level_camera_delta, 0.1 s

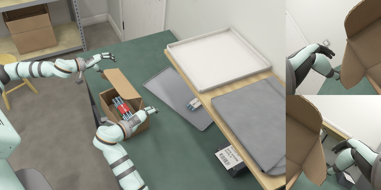R 27 829 586, 47 70 53, 68 -67 29, 59, tips 12 4 105, 18 74 105, 3 75 105. L -141 830 856, 68 71 20, -56 67 -49, 58, tips 12 -4 105, 18 -75 105, 3 -75 105. Base. Camera 1856, 1 77 64, 100 -1 0

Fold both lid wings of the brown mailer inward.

R475501515500500501502t501498500i500500500m500500500 L501500471499501501501t501501500i500500500m500500500 B500500500
